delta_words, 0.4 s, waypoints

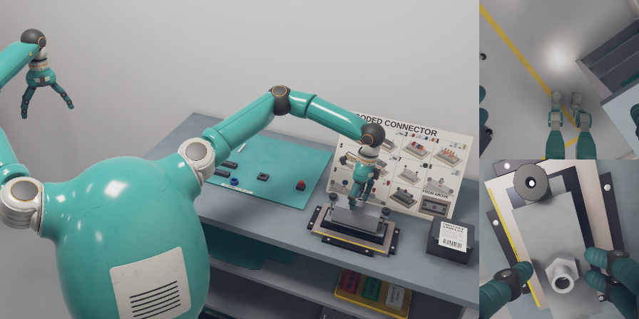R 400 909 1178, -1 100 0, 61 0 79, 46, tips 0 -32 146, 12 31 147, -12 31 147. L -612 758 1429, 0 100 0, 89 0 46, 126, tips 0 75 145, 12 -74 147, -12 -74 147. Base. Camera 1031, 2 55 84, 100 -4 0

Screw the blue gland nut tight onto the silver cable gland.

R left 63 up 34 away 36 tipaway 1 ccw 32 open 1t500500500i500501500m500500500 L left 1
